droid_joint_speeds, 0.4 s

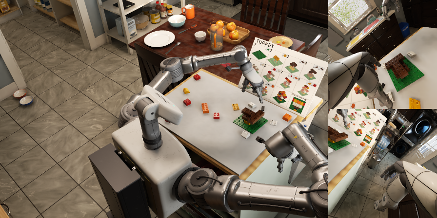R joints 104 87 -99 130 -111 60 -106, 503 -260 156, 0 0 -100, 100 0 0, 74, tips 11 6 134, 25 96 135, 7 96 135, -11 43 71. L joints 77 46 -58 74 110 -73 -46, 737 141 128, -1 1 -100, -7 100 1, 73, tips 9 10 133, 17 -112 134, 7 -47 82, -11 -44 71. Torso joints 704. Base. Camera -313 -732 1291, 38 64 -67, 80 -59 -11

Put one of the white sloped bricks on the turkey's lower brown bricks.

[0.00, 0.00, 0.00, 0.00, 0.00, 0.00, 0.00, 0.28, 0.000, 0.000, 0.000, 0.000, 0.000, 0.000, 0.000, 0.000, 0.000, 0.000, 0.000, 0.000, 0.01, 0.03, 0.01, 0.08, 0.00, 0.01, 0.07, 0.34, 0.001, -0.013, 0.003, -0.001, 0.016, 0.003, 0.000, 0.000, 0.000, 0.000, 0.000, 0.000, 0.000, 0.000, 0.000, 0.000]
